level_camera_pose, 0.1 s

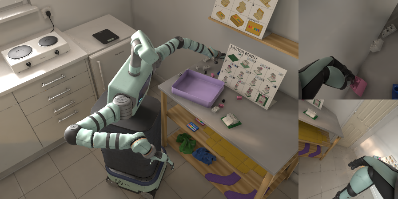R 8 1086 667, 0 100 0, 98 0 -19, 81, tips 13 -10 103, 18 89 104, 3 90 105. L 573 1263 1691, 40 91 8, -89 41 -19, 0, tips 12 -37 103, 18 -42 105, 3 -41 104. Base. Camera 1298, -3 70 72, 100 5 0
R502771417500600500598500481081t500500500i500500500m500500500 L643816673540591508411541481000t500500500i500500500m500500500 B500500500

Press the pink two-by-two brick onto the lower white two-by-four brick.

L641816672540591508411541481000t501500500i500502499m501500500
